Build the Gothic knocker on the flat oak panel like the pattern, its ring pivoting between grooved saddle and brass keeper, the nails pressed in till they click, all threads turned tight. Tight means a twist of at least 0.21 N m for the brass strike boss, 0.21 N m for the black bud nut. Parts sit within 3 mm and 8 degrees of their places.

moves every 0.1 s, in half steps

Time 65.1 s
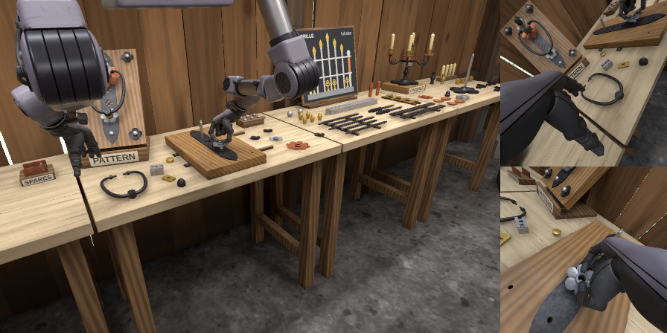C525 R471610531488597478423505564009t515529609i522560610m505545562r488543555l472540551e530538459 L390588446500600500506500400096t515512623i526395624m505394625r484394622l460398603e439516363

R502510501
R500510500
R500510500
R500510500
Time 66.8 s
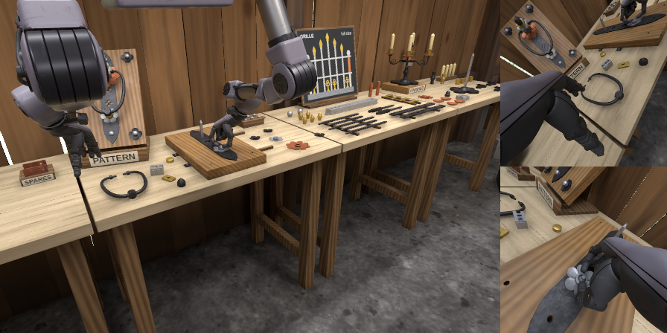C525 R471613531488597478423505564010t515528609i522560610m505545562r488543555l472540551e529539459 L390588446500600500506500400096t515512623i526395624m505394625r484394622l460398603e439516363

R525464508500518500500t500496500i500506500m500498506r500499505l500499504
R547478517500536500500t501494500i501508500m500498507r500499505l501498505
R569488523502552501500t501497499m500499507r500499505l500498505
R583492526502564501500i500503499m500500506r500499505l500499504
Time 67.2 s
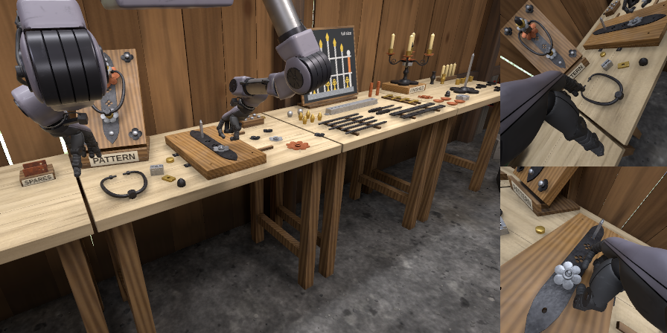C525 R480607535483597481441505580017t516523609i523568610m505543569r488541561l473538556e539534456 L390588446500600500506500400096t515512623i526395624m505394625r484394622l460398603e439516363

R589494527502570501500r500499505
R589496529502570501500t500501500m500500503r500499504l500500502
R589498529503570499500
R589500529503572499500
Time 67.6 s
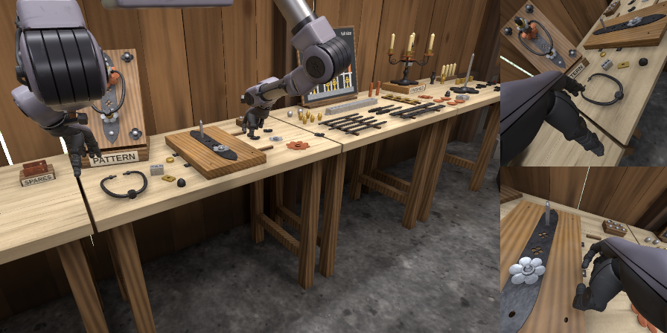C525 R499606541476597492487505599017t516524608i523568609m505543574r489540566l473538559e548527454 L390588446500600500506500400096t515512623i526395624m505394625r484394622l460398603e439516363

R589502529503572499500
R586502530503570499500
R588502530503570499500
R589504529503572499500
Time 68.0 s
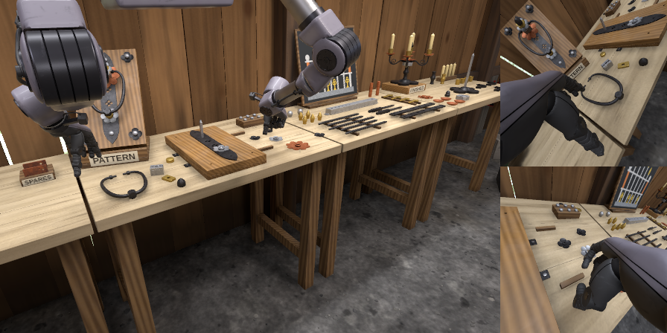C525 R518606548475597506538504592017t516524608i523568609m505543574r489540566l473538559e554523457 L390588446500600500506500400096t515512623i526395624m505394625r484394622l460398603e439516363

R587506528502572496500
R586506530502572496500
R588508530501572498500
R584510529501568498500
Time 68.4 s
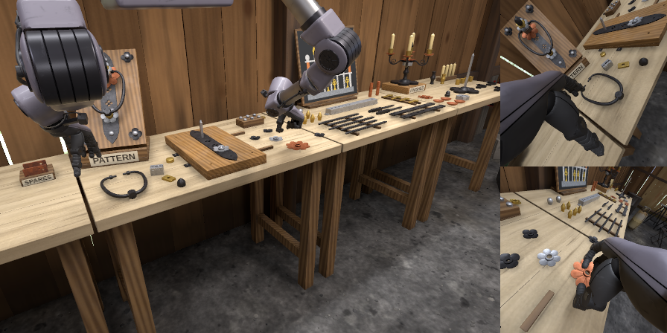C525 R536608554482597518579503561017t516524608i523568609m505543574r489540566l473538559e556524463 L390588446500600500506500400096t515512623i526395624m505394625r484394622l460398603e439516363

R570514526499558497500
R553518520499544497500
R529512510499524497500
hold
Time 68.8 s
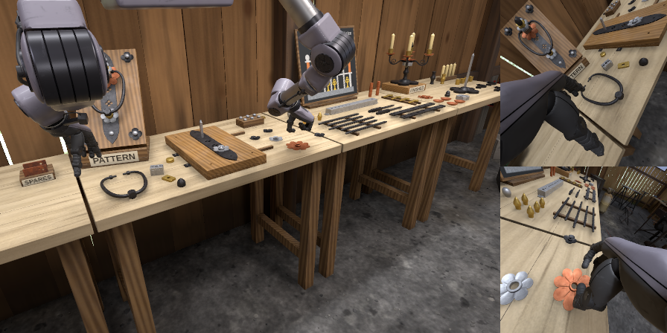C525 R548610558489597523594502533017t516524608i523568609m505543574r489540566l473538560e555526470 L390588446500600500506500400096t515512623i526395624m505394625r484394622l460398603e439516363

hold
hold
R502528501
R503552504
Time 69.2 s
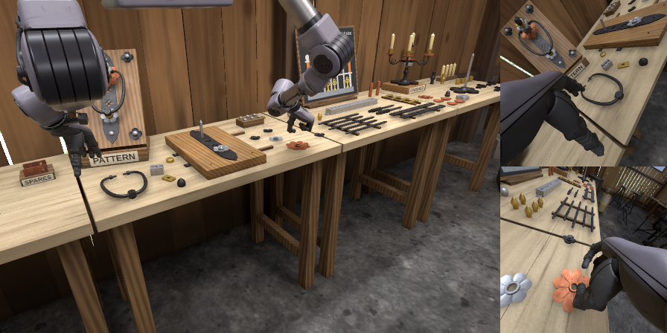C525 R549612559490597523594502533017t516524608i523568609m505543574r489540566l473538560e553527471 L390588446500600500506500400096t515512623i526395624m505394625r484394622l460398603e439516363

R499560502
R499550502
R502538501
R500530500t500501500i500499500
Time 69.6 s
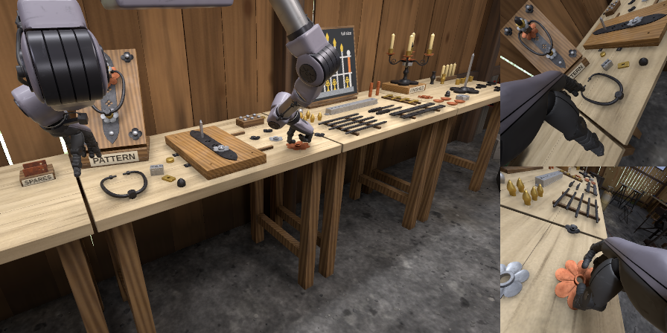C525 R548623559490597523594502533017t516524608i523568609m505543574r489540566l473538560e546533472 L390588446500600500506500400096t515512623i526395624m505394625r484394622l460398603e439516363

R500518500t500504500i500495500
hold
Rt500504500i500495500
Ri500495500
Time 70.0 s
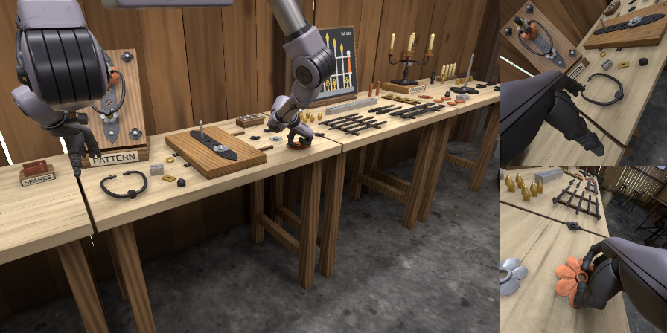C525 R548626559490597523594502533011t516528608i522564609m505543574r489540566l473538560e544534473 L390588446500600500506500400096t515512623i526395624m505394625r484394622l460398603e439516363

Rt500499500i500495500
Rt500499499i500498499
Rt500502498i500497498m500500498r500500498l500500499
Rt501506498i500496498m500500497l500500498
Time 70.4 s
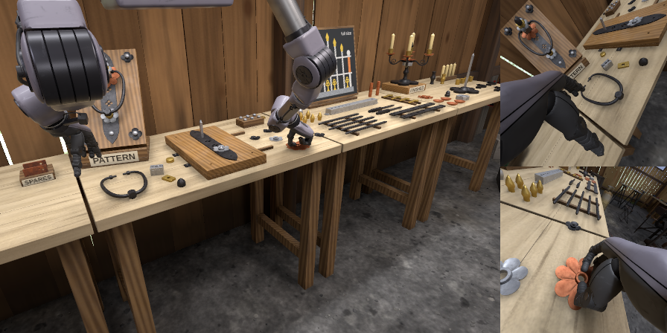C525 R548626559490597523594502533010t516528608i522561609m505543573r489540565l473538559e544534473 L390588446500600500506500400096t515512623i526395624m505394625r484394622l460398603e439516363

R500494500t500505499r500500497
R500486500t501506499m500500497l500500498
R502478501t501506498i500494497m500500497r500500497l500500498
R502474501t501507498i499493497m500500497r500500497l500500498
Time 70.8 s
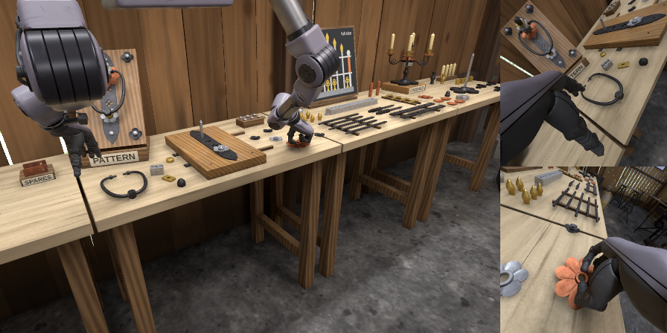C525 R548623559490597523594502533009t515528608i522561610m505543570r489540563l473538557e546533472 L390588446500600500506500400096t515512623i526395624m505394625r484394622l460398603e439516363

R499466502t501508498m500500497l500500498
R500466500t501509497i499492496m500500497r500500497l500500498
R500478500t501510496i499491495m500500497r500501497l500500498
Rt502511496i499490495l500501498
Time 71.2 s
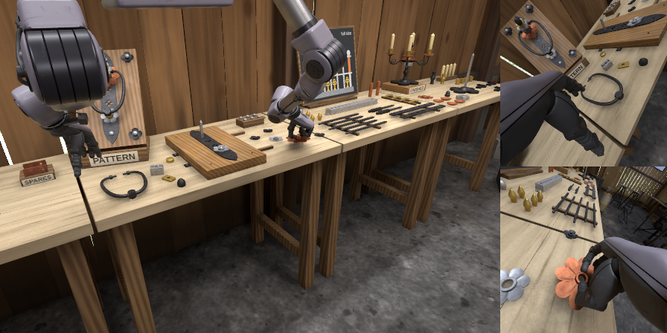C525 R549617559490597523594502533009t514529609i522561610m505543566r488541558l473538554e550530471 L390588446500600500506500400096t515512623i526395624m505394625r484394622l460398603e439516363

Rt502511495m500501498r500501499
Rt503512495i499489494r500501499
R497496501i499488494m500501500r500501500l500501499
R486480502500494500500t503513494i499487493
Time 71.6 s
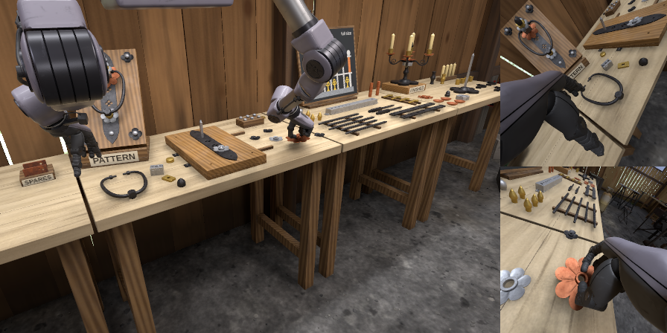C525 R548616559490597523594502533009t515529609i522561610m505544565r488542557l473539553e550530471 L390588446500600500506500400096t515512623i526395624m505394625r484394622l460398603e439516363

R468464502500484500500t503514494
R442454504500472500500
R418454508499460502500t503515493i499486492m500500499r500501499
R405458511497456501500t504516492i499485491l500501499
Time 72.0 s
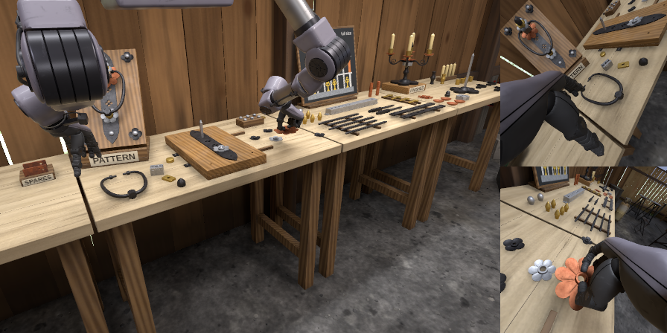C525 R534607560485597519584502554009t514529609i522561610m505545565r488542557l472539552e551529468 L390588446500600500506500400096t515512623i526395624m505394625r484394622l460398603e439516363

R405462511498454499500
R402466509499452502500
R402468509499452502500
R401470511499452502500t504517492m500501499r500500499
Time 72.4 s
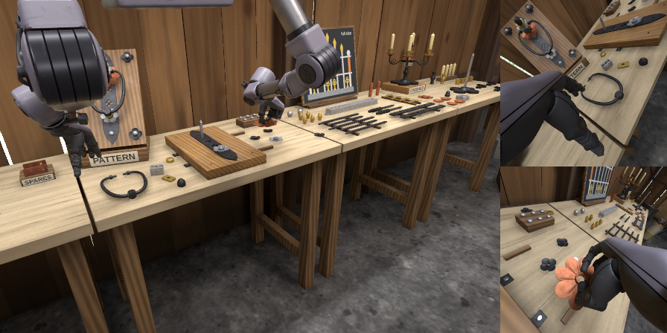C525 R513600562480597512560503580009t515529609i522561610m505544564r488543557l472540551e545532465 L390588446500600500506500400096t515512623i526395624m505394625r484394622l460398603e439516364

R398472512499452502500
R399474510497452501500
R399476510498452499500
R398476512498450499500
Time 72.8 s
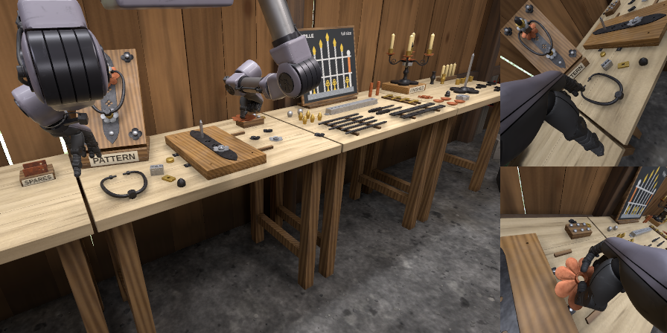C525 R494595564477597504533504594010t515529609i522561610m505545563r488543556l472540551e533539465 L390588446500600500506500400096t515512623i526395624m505394625r484394622l460398603e439516364

R396478511497450501500
R396480511497450501500
R397484509500452500500
R396488511500450500500
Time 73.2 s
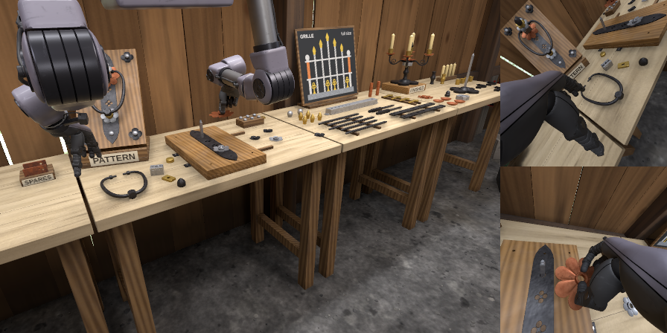C525 R471591566478597495497505600010t515529609i522561610m505545563r488543556l472540551e516544469 L390588446500600500506500400096t515512623i526395624m505394625r484394622l460398603e439516364

R399492510498450499500
R408498510498456499500
R422510508498464499500
R452522503500476500500
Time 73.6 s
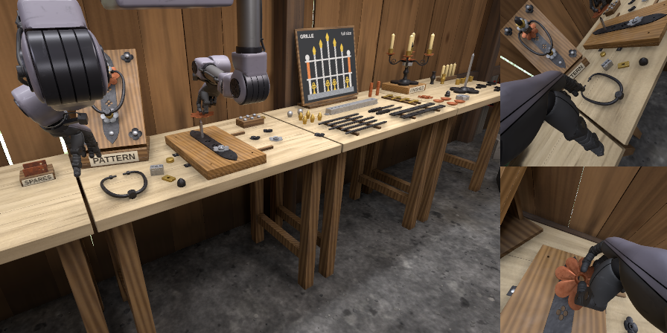C525 R451591567482597487465506594010t515529609i522561610m505545563r488543556l472540551e500546476 L390588446500600500506500400096t515512623i526395624m505394625r484394622l460398603e439516364

R483524503
R500518500
hold
hold
hold
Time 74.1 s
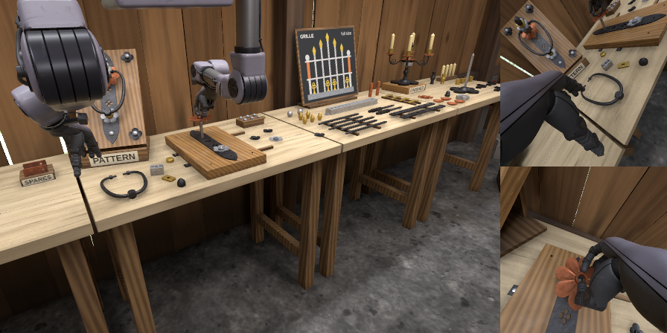C525 R449595567482597486461506592010t515529609i522561610m505545563r488543556l472540551e499546477 L390588446500600500506500400096t515512623i526395624m505394625r484394622l460398603e439516363

hold
hold
R500500500500498500500
R500502500499494502500
R501504503499492502500
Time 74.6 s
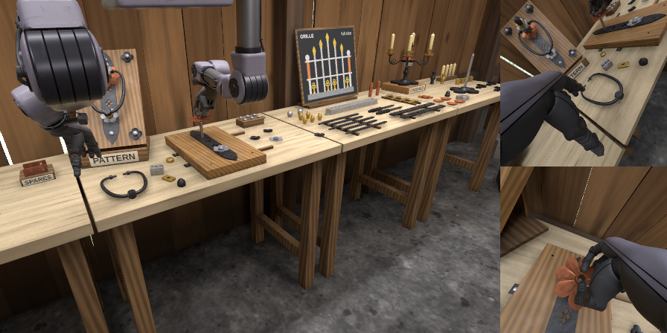C525 R449595567482597486459506591010t515529609i522561610m505545563r488543556l472540551e500546478 L390588446500600500506500400096t515512623i526395624m505394625r484394622l460398603e439516363

R501506503
R500510500
R499512497
R500510500
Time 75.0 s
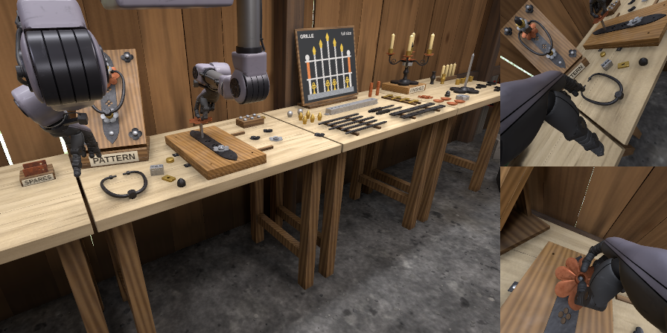C525 R449598567482597485458506590010t515529609i522561610m505545563r488543556l472540551e500546478 L390588446500600500506500400096t515512623i526395624m505394625r484394622l460398603e439516363

R499510502
R499510502
R500510500
R501510498
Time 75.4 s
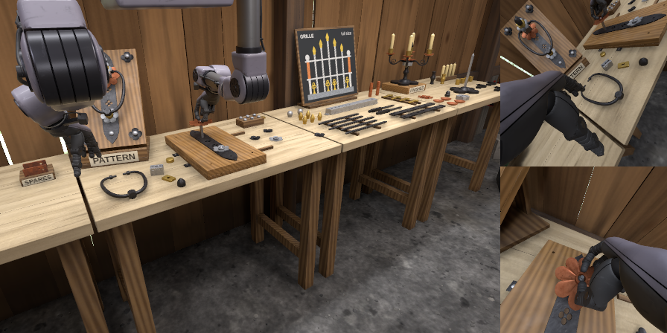C525 R449600568482597485458506590010t515529609i522561610m505545563r488543556l472540551e500546479 L390588446500600500506500400096t515512623i526395624m505394625r484394622l460398603e439516363

R500510500
R500512500
R500510500
R500510500
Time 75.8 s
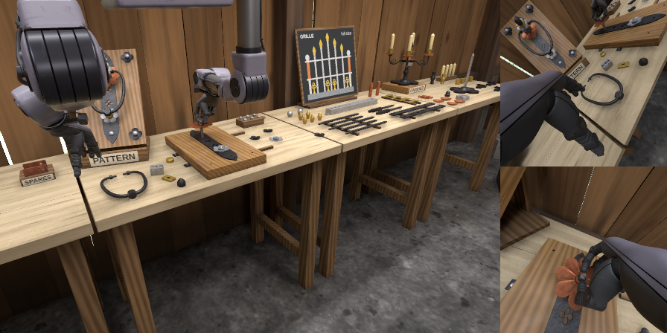C525 R449602567482597485458506590010t515529609i522561610m505545563r488543556l472540551e500546479 L390588446500600500506500400096t515512623i526395624m505394625r484394622l460398603e439516363

R500510500
R500510500
R500510500
R500510500
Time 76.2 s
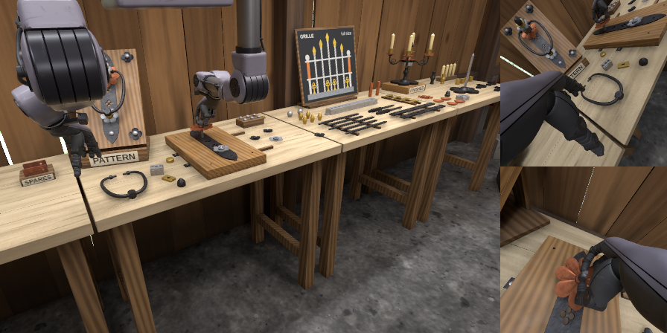C525 R449605567482597485458506590010t515529609i522561610m505545563r488543556l472540551e500546479 L390588446500600500506500400096t515512623i526395624m505394625r484394622l460398603e439516363

R500510500
R500510500
R500510500
R499510502
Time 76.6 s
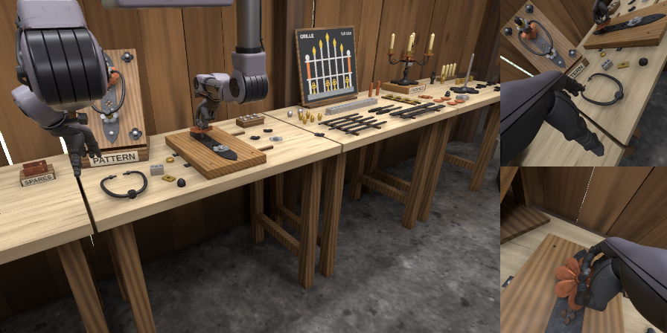C525 R449607567482597485458506590010t515529609i522561610m505545563r488543556l472540551e500546479 L390588446500600500506500400096t515512623i526395624m505394625r484394622l460398603e439516363

R500510500
R502510501
R502510501
R499510502
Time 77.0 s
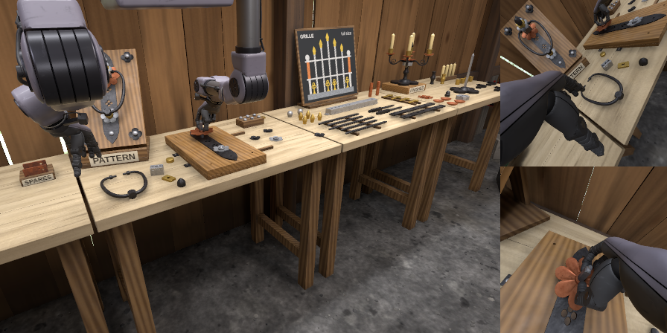C525 R449609567482597485458506590010t515529609i522561610m505545563r488543556l472540551e500546480 L390588446500600500506500400096t515512623i526395624m505394625r484394622l460398603e439516363

R500510500
R500510500
R500510500
R499510502
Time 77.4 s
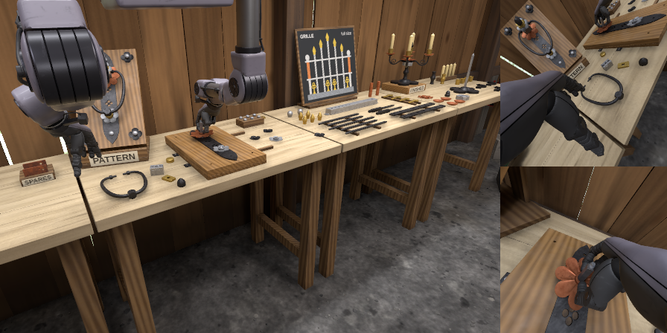C525 R449612567482597485458506590010t515529609i522561610m505545563r488543556l472540551e499546480 L390588446500600500506500400096t515512623i526395624m505394625r484394622l460398603e439516363

R500510500
R500510500
R500510500
R500508500
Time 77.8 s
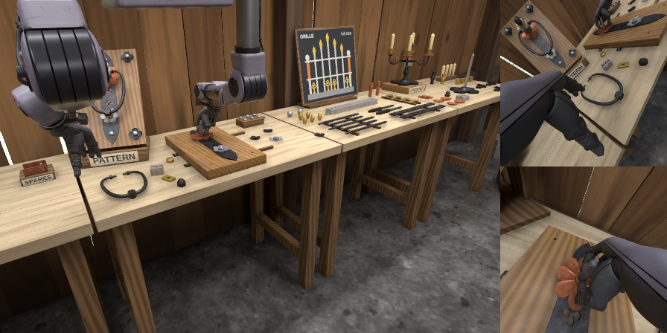C525 R449614567482597485458506590010t515529609i522561610m505545563r488543556l472540551e499546480 L390588446500600500506500400096t515512623i526395624m505394625r484394622l460398603e439516363

Rt504517492i499484490
hold
hold
R499500502t502509497i499492496
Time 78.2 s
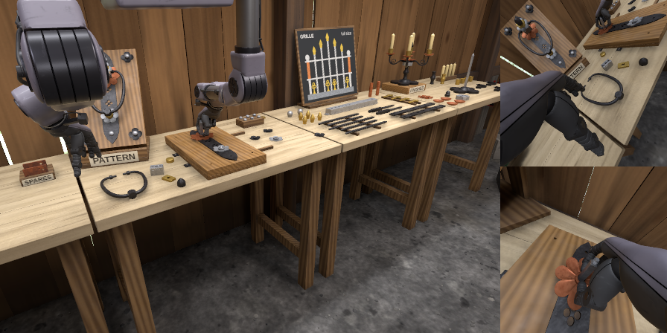C525 R449615567482597485458506590010t516528609i522561610m505545563r488543556l472540551e499546481 L390588446500600500506500400096t515512623i526395624m505394625r484394622l460398603e439516363

Rt499500500i500499500
Rt500499500i500501500
R500496500t499500500i500501500
R501476498t500499500
